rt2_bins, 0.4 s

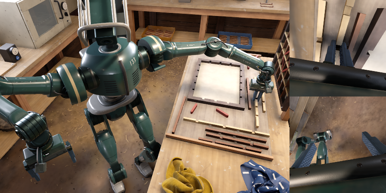R 370 -387 1071, 0 0 -100, 0 -100 0, 110. L 403 687 840, 0 0 -100, -77 -64 0, 11. Base. Camera 871 -310 1715, -65 37 -67, 53 85 -5

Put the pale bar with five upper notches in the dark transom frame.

0 128 128 128 128 128 128 0 98 124 153 128 128 128 254 128 128 128
